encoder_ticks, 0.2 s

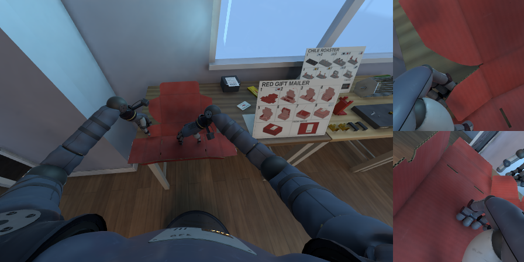R joints 46 6 -53 73 67 -75 -53, 504 75 817, 1 0 -100, -14 99 0, 75, tips 16 1 124, 21 93 125, 5 90 125, -12 93 121, -27 92 108. L joints 32 47 -30 94 56 -81 41, 533 296 849, -31 -31 -90, -91 -17 37, 34, tips 15 -23 124, 21 -72 126, 4 -72 125, -12 -72 122, -28 -74 109. Torso joints 700. Base. Head 5 52. Camera 122 5 1405, 62 5 -79, 9 -100 0
2568,2116,1449,2873,2814,1193,1447,75,16,1,124,21,93,125,5,90,125,-12,93,121,-27,92,108,2412,2585,1704,3114,2684,1130,2517,34,15,-23,124,21,-72,126,4,-72,125,-12,-72,122,-28,-74,109,700,0,0,2048,2105,2639

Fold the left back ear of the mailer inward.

2568,2108,1437,2844,2804,1193,1442,80,14,1,124,21,92,125,4,100,128,-12,92,121,-28,93,107,2325,2632,1745,3239,2650,1209,2573,34,15,-23,124,21,-71,125,4,-71,125,-12,-72,122,-28,-74,109,699,0,0,2048,2105,2638
